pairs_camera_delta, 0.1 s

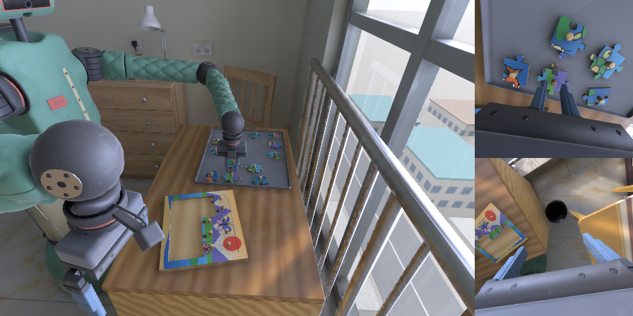R -176 174 407, -2 82 57, -26 54 -80, 110. L -23 43 1088, -2 83 56, 100 2 0, 25. Base. Camera 702, 2 -83 -56

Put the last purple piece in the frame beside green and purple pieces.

R: position x=+0 y=+0 z=+0 rotation rx=-0.1 ry=+0.0 rz=+0.0 | L: position x=-1 y=+11 z=+7
